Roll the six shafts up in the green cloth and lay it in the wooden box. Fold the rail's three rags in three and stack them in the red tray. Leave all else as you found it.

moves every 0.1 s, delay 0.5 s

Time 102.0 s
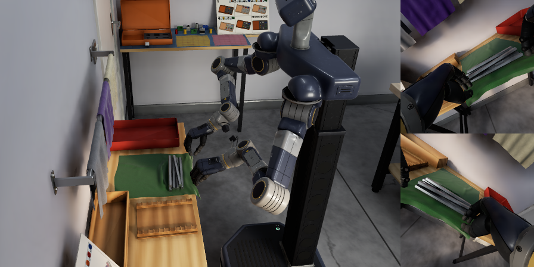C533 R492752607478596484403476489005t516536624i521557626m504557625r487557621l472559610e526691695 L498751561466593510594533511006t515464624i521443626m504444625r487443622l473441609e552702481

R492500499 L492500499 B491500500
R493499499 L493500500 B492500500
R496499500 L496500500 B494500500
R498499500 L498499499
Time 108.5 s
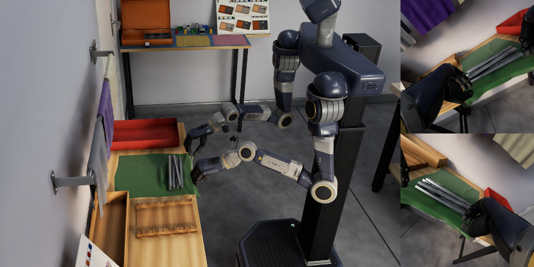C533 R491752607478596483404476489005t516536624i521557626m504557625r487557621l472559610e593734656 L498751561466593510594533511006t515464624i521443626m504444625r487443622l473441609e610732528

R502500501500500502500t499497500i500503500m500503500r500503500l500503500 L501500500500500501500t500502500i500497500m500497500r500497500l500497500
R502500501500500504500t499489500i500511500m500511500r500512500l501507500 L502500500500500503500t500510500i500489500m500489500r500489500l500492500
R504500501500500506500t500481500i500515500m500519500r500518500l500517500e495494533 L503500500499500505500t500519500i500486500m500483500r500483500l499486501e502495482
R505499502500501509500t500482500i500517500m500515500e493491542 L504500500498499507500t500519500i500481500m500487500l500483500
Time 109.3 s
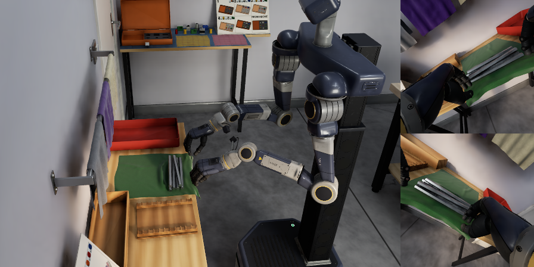C533 R492752607474595483405472489019t515530624i521564625m504564625r487565621l473565610e592733664 L498751561463592510593536511018t515470624i521437626m504436625r487436622l472435609e611731524

R507501502499501515500l500501500e502491517 L506502501499500512500e503493487
R507502502499500515500e500492514 L506503500499500512500e501494488
R506502501499500514500e495493512 L505502500498499512500e497494488
R505501501499500513500e490494511 L504502501498499512500e491495488
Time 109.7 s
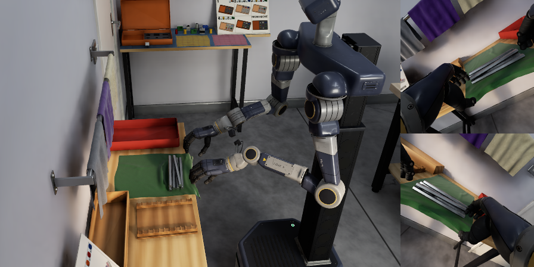C533 R493752609457589483411455490049t515515624i521579626m504579626r487579621l472580609e591727680 L499751561450586506586550510050t514485624i521421626m504421626r487421622l473419609e613727515

R504501500499500513500e486495509 L504503501499500512500e488495488
R504503500499501513500e483496506 L503505500499500512500e486496490
R504506500499501513500e482497502 L503507500499500512500e483497492
R503507500499500513500 L504508501499500513500e481499496
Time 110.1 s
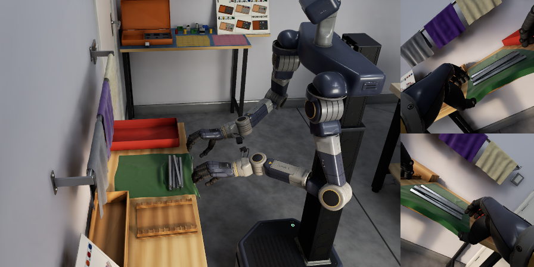C533 R495753610438577482423436491050t515514624i521579625m504579626r487579621l472582609e590724687 L501752560435576503576564509051t514486624i521420626m504420626r487420622l473418609e614725509

R503509500499500514500 L504509500499499514500e485502502
R504511500499501514500 L504510500499499514500e490506509
R504512500499501514500 L503512501498500513500
R503512501498500513500 L503513501498500513500
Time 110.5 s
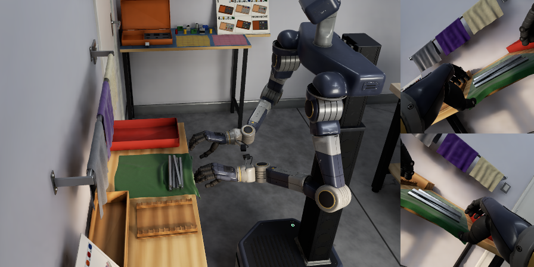C533 R496753610426565482435424493050t515514624i521579625m504579626r487579621l472582609e585722690 L502753561424565501565576507051t514486624i521420626m504420626r487420622l473418609e610723505

R503513501499500513500 L503512500499499513500
R503513500499500512500 L503512500499499513500
R502512500499500511500 L502511501499500512500
R502511500499501510500 L502510501499500510500
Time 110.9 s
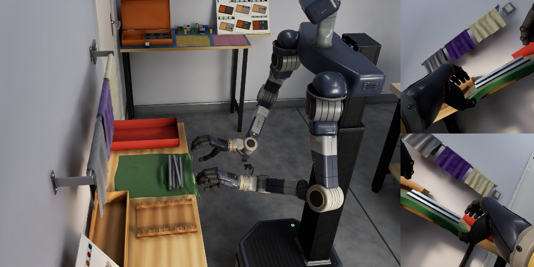C533 R497757610413545481455411495050t515514624i521579625m504579626r487579621l472582609e581724685 L503757561411546499546589506051t514486624i521420626m504420626r487420622l473418609e602725507

R502509500499501509500 L501509500499500508500
R502508500500500507500 L502508500499500507500e502507523
R502506500500500504500 L502506500499500505500
R502503500500500502500 L502504500500500503500
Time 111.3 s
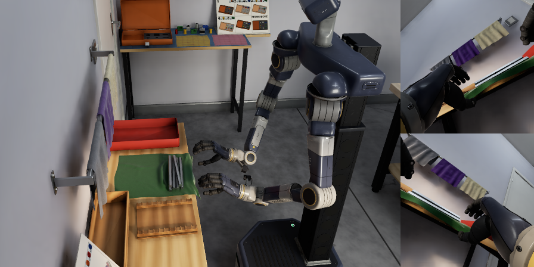C533 R498762610406527480473404497050t515514624i521579625m504579626r487579621l472582609e580729676 L503762561404527498527596503051t514486624i521420626m504420626r487420622l473418609e599729516

R501501501500500501500
R500500501
hold
hold
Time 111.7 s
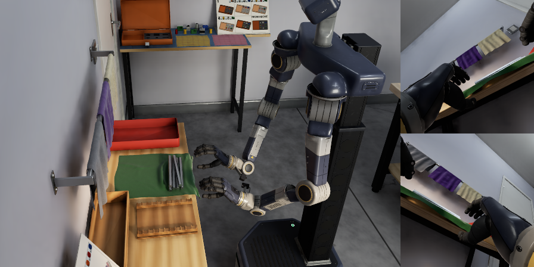C533 R498766610403515480485401498050t515514624i521579625m504579626r487579621l472582609e581732667 L504766561401516498515599502051t514486624i521420626m504420626r487420622l473418609e599732525

R497499499e504502495 L497499500
R493499499e503502493 L493498499
R489498500 L489498499e491500500
R486497499 L486497499e487499500
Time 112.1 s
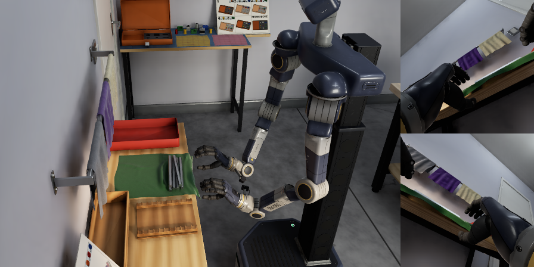C533 R498766610403514480486401498050t515514624i521579625m504579626r487579621l472582609e581732666 L504766561401514498514599502051t514486624i521420626m504420626r487420622l473418609e599732527

R487496499 L487496499e490499501
R491496499 L490496499e494500500
R495495500 L495495500
R499494500 L500494500
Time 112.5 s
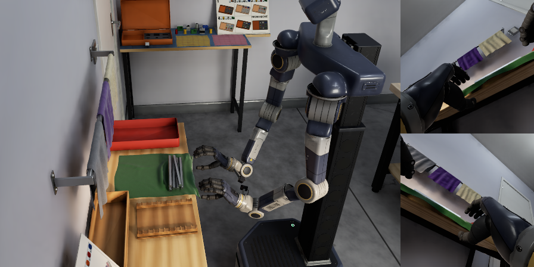C533 R496766610403514480486401498050t515514624i521579625m504579626r487579621l472582609e582732664 L502766561401514498514599502051t514486624i521420626m504420626r487420622l473418609e597732527

R501493500 L501493499
R501493500 L501493500
R501492500 L501493500
R501492501 L501492500
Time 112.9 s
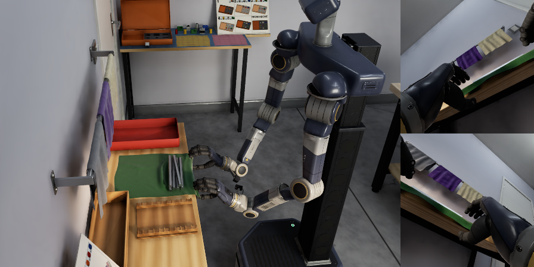C533 R491765609403514480486401498050t515514624i521579625m504579626r487579621l472582609e580732664 L496765560401514498514599502051t514486624i521420626m504420626r487420622l473418609e595732527

R501492501e504499503 L501492500
R501492500e504500502 L502493500
R502493500e501499504 L502493500
R502494500e499499505 L502494500
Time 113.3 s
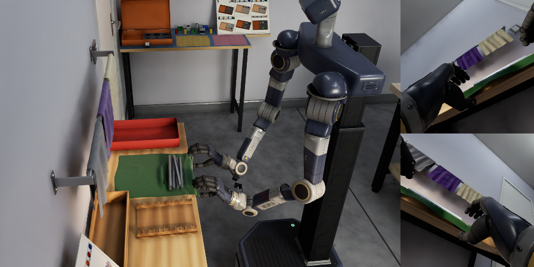C533 R491762609403514480486401498050t515514624i521579625m504579626r487579621l472582609e581732666 L496762560401514498514599502051t514486624i521420626m504420626r487420622l473418609e596732525

R502495500 L501495500
R501497500 L501496500
R501498500
hold
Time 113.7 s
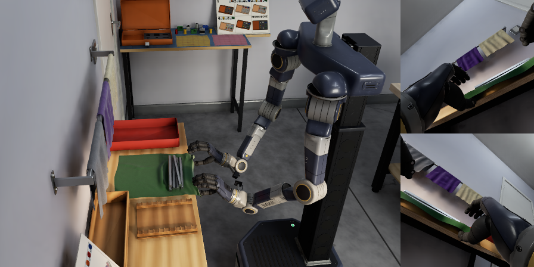C533 R491759609403514480486401498050t515514624i521579625m504579626r487579621l472582609e582731668 L496759560401514498514599502051t514486624i521420626m504420626r487420622l473418609e597731523

hold
hold
R501498501t500509500i500491500m500491500r500492500l500491500 L501498500t501490500i500509500m500509500r500508500l500509500
R501496500t500512500i500488500m500488500r500488500l500487500 L501496500t501487500i500512500m500512500r500512500l500513500
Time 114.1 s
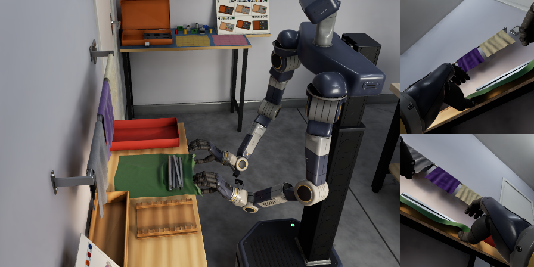C533 R491757609403514480486401498050t515514624i521579625m504579626r487579621l472582609e582731669 L496757560401514498514599502051t514486624i521420626m504420626r487420622l473418609e597731521

R502495500t500512500i500488500m500488500r500488500l500489500 L502495500t500488500i500512500m500512500r500512500l500511500
R502496500t500503499i500498499m500499499r500494500 L502496500t500493499i500504499m500502499r500506500l500505500
R500497501t501512497i499493498m500497498r500495500l500495500 L500497500t501483495i500509497m500504498r500505500l500504500
R498498500t500499500i500499500m500499500r500498500l500497500 L498498500t502476492i499513496m500507498r500505500l500505500
R496499500500500499500t501508499i500494500m500496500r500496500l500496500 L496499500500500499500t500504501i500498501m500500501r500503500l500503500
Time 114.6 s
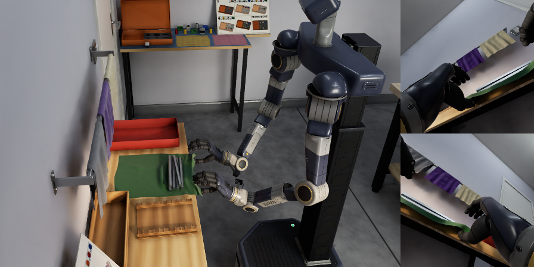C533 R491757609403514480486401498041t515519624i521574626m504574626r487575621l472576609e582731670 L496757560401514498514599502041t515481624i521425626m504425626r487425622l473424609e597731521

R495500499t501515496i500491498m500494499r500497500 L495500500500500498500t500503502i500499501m500500501r500503500l500503500
R494499500500500499500t500500501i500499500m499500500r500499500l501499500 L494499499t499515505i501493502m500498501r500497500l500497500
R495499499500500498500t499492502i500505501m500501501r500504500l501504500 L495499499500500499500
R496499500t499489503r500504500 L496499500t499506501i500498501
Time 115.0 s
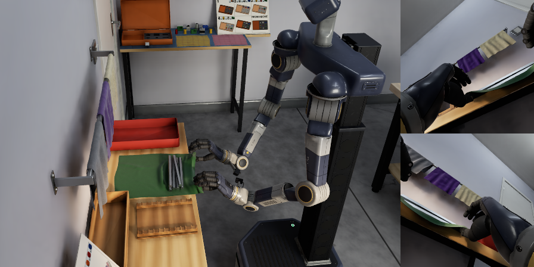C533 R491755609403514480486401498020t515531623i521565624m504567624r487565621l472567609e581731671 L496755560401514498514599502014t516464622i521437624m504434624r487435622l473433609e597730520

R497500500l500503500 L497499500500500499500e502501503
hold
R501499500
hold
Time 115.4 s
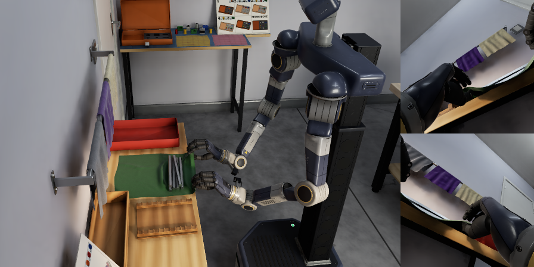C533 R488755609403516480484401498011t516536623i521560624m504564624r487562621l472564609e581731670 L494755560401516498516599502018t515468624i521436625m504435625r487436622l472434609e597730520

hold
hold
R501499500501500496500t500502500r500496500l500496500 L501499499500499496500i500501500r500504500l500504500
R500498500501500491500t501506499i500498500m500498500r500494500l500494500 L500498499501499491500t501496499i500503499m500501499r500506500l500506500
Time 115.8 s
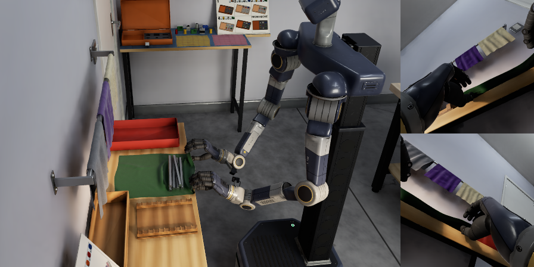C533 R487756609403517480483401498021t515529624i521565625m504565625r487566621l473568609e581731670 L492755560402517498517599502022t515471624i521435625m504435625r487434622l472432609e597731521

R500498501501500487500t501510498i500496499m500497499 L500498499501500487500t501491498i500505498m500502499
R500498500501500484500t501509498i500496499r500497500l500497500 L500498500501500484500t501487497i500506498m500503499
R499498500502500484500t499496501i500500501m499500500r500503500l500503500e510496514 L500498500502500484500t500502501i500499501m500501501r500497500l500497500
R498498500502500485500i500502501m500501501 L499498500502500485500t500503501i500498501m500499501r500501500l500501500
R498498500501500484500 L498499500501500484500t500499500i500501500m500501500r500502500
